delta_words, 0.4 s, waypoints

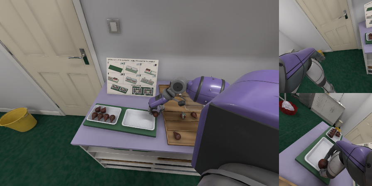R 95 474 340, 8 100 -1, -99 9 6, 18, tips 15 24 124, 16 70 125, 6 44 63, -10 42 57. L -546 179 -119, 0 100 0, 57 0 -82, 96, tips 15 12 123, 21 -106 124, 4 -106 125, -13 -107 122. Base. Head -34 42. Camera 1360, 0 68 74, 100 0 0

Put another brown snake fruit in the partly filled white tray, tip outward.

R left 98 up 1 away 21 cw 16 tipleft 1 close 15t501511498i501490498m500500500r500500500 L down 1 near 1 tipaway 0 B500500500 E501500
